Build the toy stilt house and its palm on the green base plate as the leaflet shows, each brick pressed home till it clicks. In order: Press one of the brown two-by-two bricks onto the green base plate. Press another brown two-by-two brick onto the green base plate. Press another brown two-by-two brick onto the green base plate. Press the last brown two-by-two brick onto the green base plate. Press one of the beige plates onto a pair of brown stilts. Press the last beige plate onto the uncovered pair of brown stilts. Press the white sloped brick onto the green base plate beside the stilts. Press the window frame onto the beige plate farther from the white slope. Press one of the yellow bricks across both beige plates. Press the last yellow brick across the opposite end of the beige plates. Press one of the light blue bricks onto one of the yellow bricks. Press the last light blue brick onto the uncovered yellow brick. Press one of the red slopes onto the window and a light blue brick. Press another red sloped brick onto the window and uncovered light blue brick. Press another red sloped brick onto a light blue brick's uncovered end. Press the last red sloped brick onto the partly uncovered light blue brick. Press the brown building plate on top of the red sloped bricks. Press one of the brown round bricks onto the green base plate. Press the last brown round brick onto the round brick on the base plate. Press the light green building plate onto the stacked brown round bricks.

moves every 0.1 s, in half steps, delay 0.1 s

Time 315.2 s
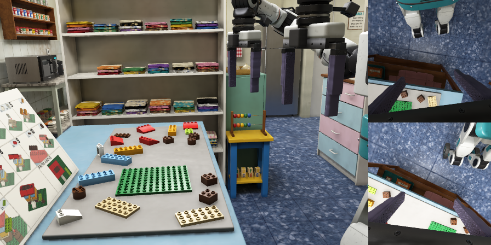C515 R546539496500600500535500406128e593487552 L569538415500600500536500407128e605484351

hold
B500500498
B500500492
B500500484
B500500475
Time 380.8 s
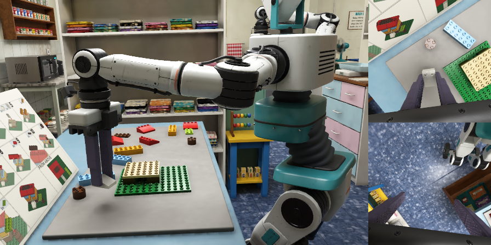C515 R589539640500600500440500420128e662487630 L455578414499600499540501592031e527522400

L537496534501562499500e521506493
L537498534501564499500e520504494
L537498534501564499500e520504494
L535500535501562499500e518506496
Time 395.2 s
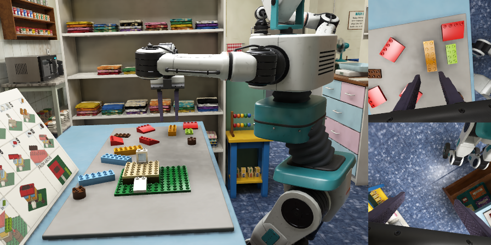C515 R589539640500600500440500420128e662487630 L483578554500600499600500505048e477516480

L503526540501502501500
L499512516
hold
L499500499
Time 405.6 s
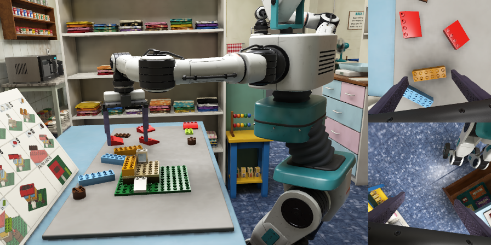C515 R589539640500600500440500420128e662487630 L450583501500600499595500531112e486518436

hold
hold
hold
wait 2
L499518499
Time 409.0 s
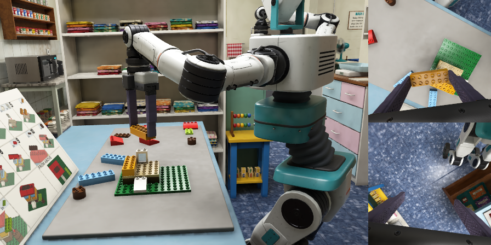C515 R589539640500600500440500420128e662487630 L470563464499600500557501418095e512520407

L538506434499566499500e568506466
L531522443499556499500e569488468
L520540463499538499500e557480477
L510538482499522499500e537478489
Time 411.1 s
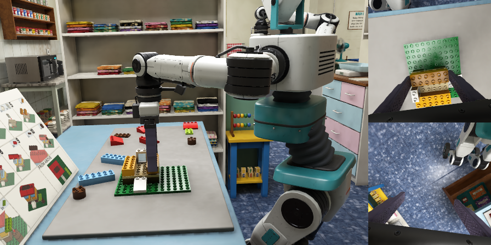C515 R589539640500600500440500420128e662487630 L478582449500600500510500400095e534517398

L501526501
L501540501e496508501
L501542501e496508501
L501528501
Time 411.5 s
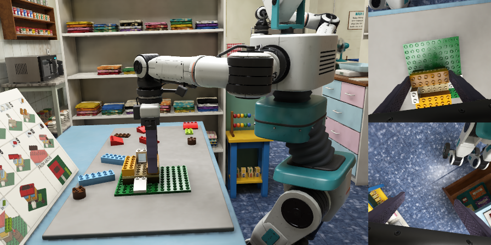C515 R589539640500600500440500420128e662487630 L478583449499600500510500400095e534518398

L501504501
L501490501
L501488501
L499490501
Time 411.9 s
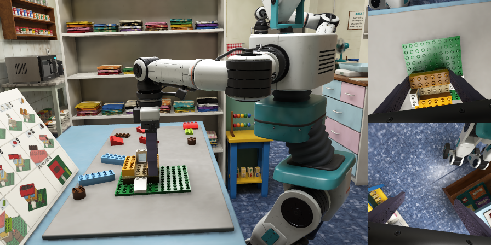C515 R589539640500600500440500420128e662487630 L478584449500600500510500401095e534518398

hold
hold
L500502500
L500506500
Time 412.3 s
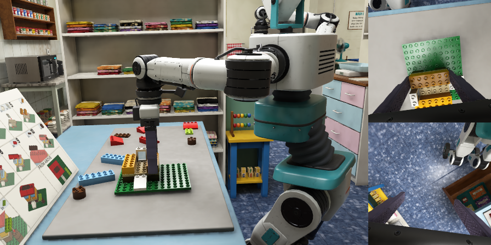C515 R589539640500600500440500420128e662487630 L478583449500600500510500401095e533518398

L500508500
L500508500
L500512500
L500516500
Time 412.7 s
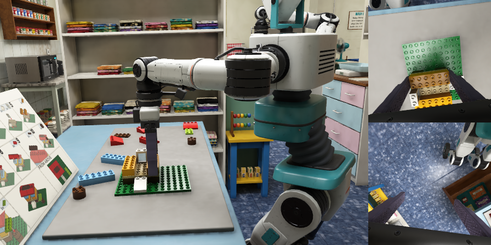C515 R589539640500600500440500420128e662487630 L478585449500600500510500401095e533518398

hold
hold
L500510500
L500504500
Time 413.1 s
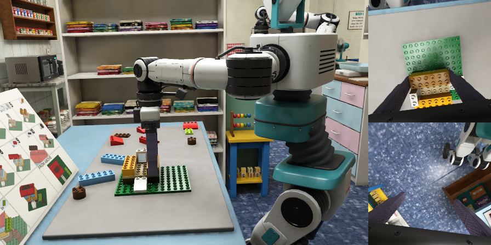C515 R589539640500600500440500420128e662487630 L478585449499600500510500401095e533517398

L500502500
hold
hold
L500504500501500499513
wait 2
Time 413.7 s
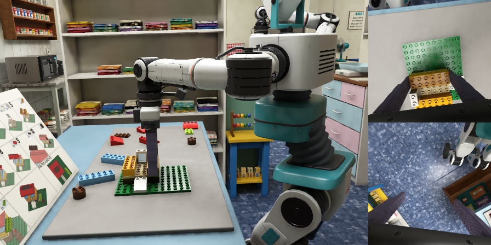C515 R589539640500600500440500420128e662487630 L478585449499600500510500401095e533517398

hold
hold
L500498500500500500500
L500488500
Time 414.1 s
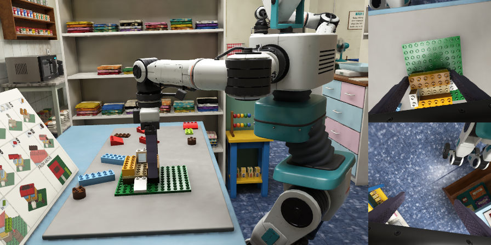C515 R589539640500600500440500420128e662487630 L478585449500600500510500401108e533517398

L500468500
L500442500
L500420500e490508504
L483420500499496499500e467510510
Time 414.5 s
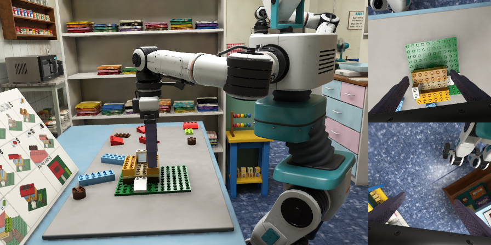C515 R589539640500600500440500420128e662487630 L478576449500600500510500401108e533517398

L456436496499490499500
L431466493500484500500
L414504490500480500500
L408532490500480500500
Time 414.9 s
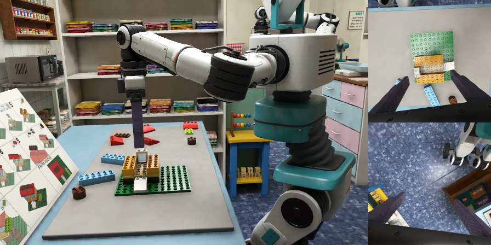C515 R589539640500600500440500420128e662487630 L467565448500600500519500402108e524518401

L410546491500480500500
L412552491499478501500
L417554490499478501500
L429552491497482503500
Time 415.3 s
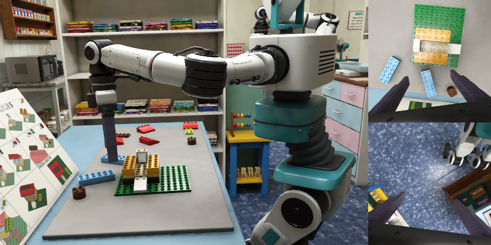C515 R589539640500600500440500420128e662487630 L448575446501600501534500406108e513518407

L449548494499486504500
L470534496500492503500
L489516497
hold
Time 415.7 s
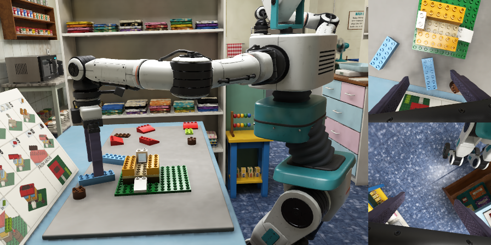C515 R589539640500600500440500420128e662487630 L439583445501600500542500409108e506519412

hold
hold
hold
L501518501500498500460
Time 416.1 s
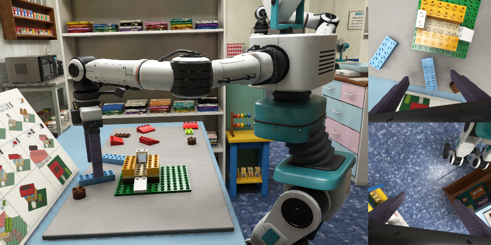C515 R589539640500600500440500420128e662487630 L439583445500600500542500409108e506519412

L501536501500500500460
L501538501500500500460
L500528500500500500460
L501514499500500500470
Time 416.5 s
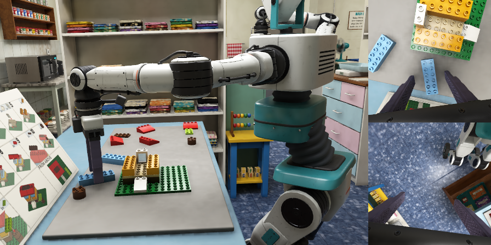C515 R589539640500600500440500420128e662487630 L439590445500600500543500409069e506519412

L500504500
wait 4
L500500500500500500460
L500500500500500500460
L500500500500500500460
hold
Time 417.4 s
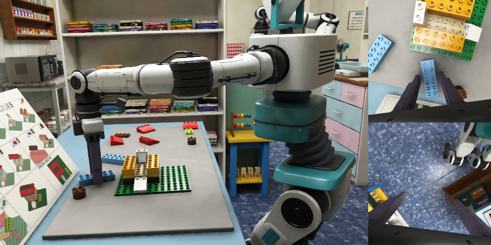C515 R589539640500600500440500420128e662487630 L439591445500600500542500409048e506519412

hold
L500500500500500500469
hold
hold
L500488500
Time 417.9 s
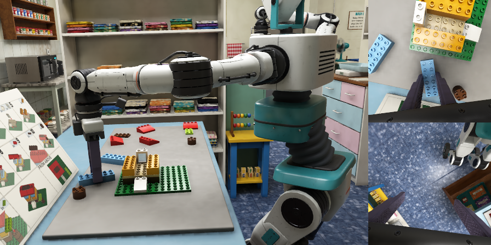C515 R589539640500600500440500420128e662487630 L439591445501600500542500409031e506519412

L500466500
L504448501500490500500
L514444503500474500500
L523450503500460500500
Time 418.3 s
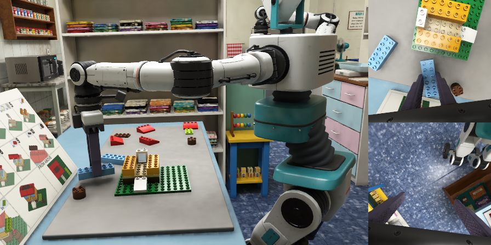C515 R589539640500600500440500420128e662487630 L440584445500600500545500411031e506519411

L528460503500448500500
L533468504500442500500
L535472504500440500500
L537476503501440499500e517502486
